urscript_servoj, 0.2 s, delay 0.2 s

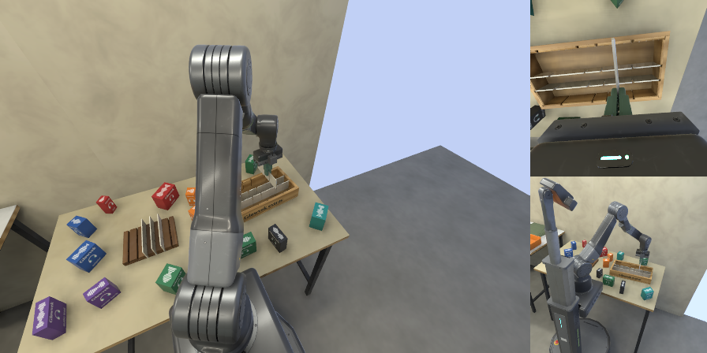R joints 31 48 78 0 54 -35, 495 -339 152, 0 0 -100, 8 -100 0, 2. Torso joints 524. Base. Camera -95 -38 769, 64 -32 -70, -44 -90 0
servoj([0.5428, 0.8354, 1.3694, -0.0023, 0.9364, -0.6169])
rq_move(251)
set_torso([0.524])
set_base([0.000, 0.000, 0.0000])

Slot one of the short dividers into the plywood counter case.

servoj([0.5976, 0.9442, 1.2892, -0.0106, 0.9087, -0.6722])
rq_move(255)
